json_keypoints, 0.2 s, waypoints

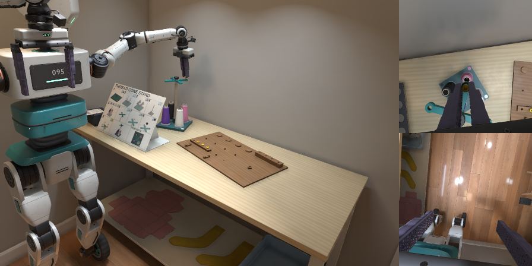R 410 -162 458, 0 0 -100, 0 -100 0, 128. L 125 802 324, 1 21 -98, 100 -1 1, 14. Base. Camera 1286 -567 701, -55 74 -39, 78 62 6
{"right": {"points": [409.5, -161.9, 577.7, 409.7, -87.8, 457.8, 409.4, -235.8, 457.6]}, "left": {"points": [124.7, 777.1, 441.1, 142.3, 802.0, 323.9, 108.6, 802.3, 323.7]}, "base": [0.0, 0.0, 0.000]}

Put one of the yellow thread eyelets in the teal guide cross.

{"right": {"points": [409.5, -162.1, 577.6, 409.7, -88.0, 457.7, 409.4, -236.0, 457.5]}, "left": {"points": [124.7, 777.2, 441.1, 135.5, 802.3, 323.8, 115.5, 802.4, 323.7]}}
